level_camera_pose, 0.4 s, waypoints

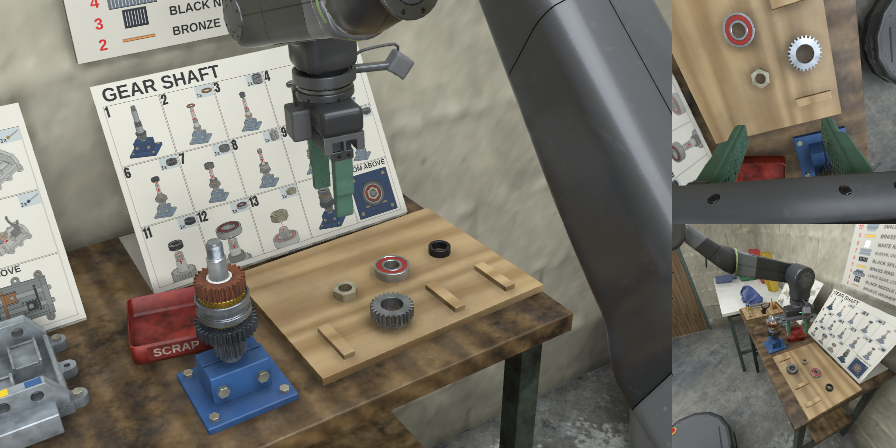R -28 421 815, 0 100 0, 34 0 -94, 68. Camera 614, -3 50 87, 100 6 0
R493605454500600500534500406068

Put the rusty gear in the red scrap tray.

R466595427500600500534500406068
